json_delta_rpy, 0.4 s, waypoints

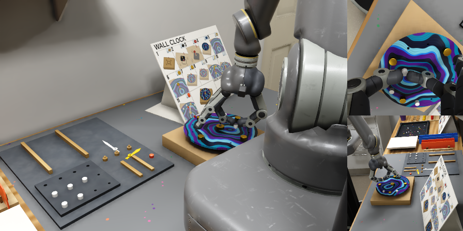R 417 -250 104, 4 4 -100, 80 60 6, 5, tips 0 -16 158, 30 100 175, 0 13 160, -30 99 175. Base. Camera -107 379 529, 71 -55 -44, -62 -79 -1

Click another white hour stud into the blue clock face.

{"arm": {"position": {"x": -11.2, "y": -46.4, "z": -2.6}, "rotation": {"roll": -0.4, "pitch": 0.4, "yaw": -2.8}, "grip": 0.00, "thumb": {"thumb_x": 0.0, "thumb_y": 3.6, "thumb_z": -2.0}, "index": {"index_x": 0.0, "index_y": -0.3, "index_z": 0.1}, "middle": {"middle_x": 0.0, "middle_y": -5.2, "middle_z": -3.4}, "ring": {"ring_x": 0.0, "ring_y": -0.3, "ring_z": 0.2}}, "base": {"forward": -0.1, "left": -0.1, "turn_left": 0.0}}
